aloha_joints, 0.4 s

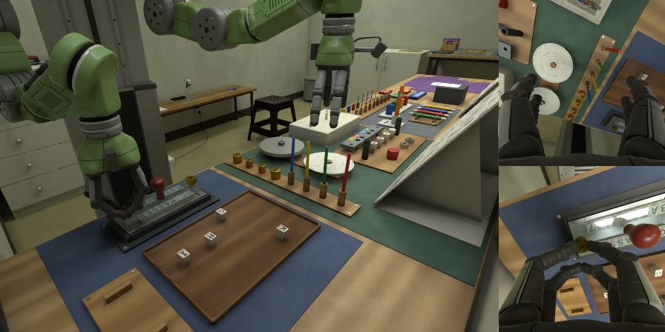R joints -22 -16 31 96 122 145 55, 383 -72 867, -1 0 -100, 0 100 0, 9, tips 18 -12 144, 18 14 145, -18 4 142, -18 -6 142. L joints 23 -15 80 48 118 150 -140, 465 364 996, 0 0 -100, 57 -82 0, 126, tips 18 74 147, 18 -74 147, -18 -74 147, -18 74 147. Torso joints 773. Base. Camera 883 -100 1172, -76 46 -45, 53 85 -3
[0.406, -0.259, 1.397, 0.845, 2.061, 2.617, -2.445, 1.00, 0.018, 0.074, 0.147, 0.018, -0.074, 0.147, -0.018, -0.074, 0.147, -0.018, 0.074, 0.147, -0.390, -0.277, 0.533, 1.678, 2.137, 2.525, 0.962, 0.07, 0.018, -0.012, 0.144, 0.018, 0.014, 0.145, -0.018, 0.004, 0.142, -0.018, -0.006, 0.142, 0.773, 0.000, 0.000, 0.000]

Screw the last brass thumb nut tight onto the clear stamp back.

[0.405, -0.255, 1.395, 0.841, 2.061, 2.618, -2.444, 1.00, 0.018, 0.074, 0.147, 0.018, -0.074, 0.147, -0.018, -0.074, 0.147, -0.018, 0.074, 0.147, -0.362, -0.244, 0.424, 1.762, 2.131, 2.528, 1.516, 0.00, 0.018, 0.012, 0.130, 0.018, -0.024, 0.120, -0.018, -0.025, 0.122, -0.018, 0.024, 0.122, 0.772, 0.000, 0.000, 0.000]
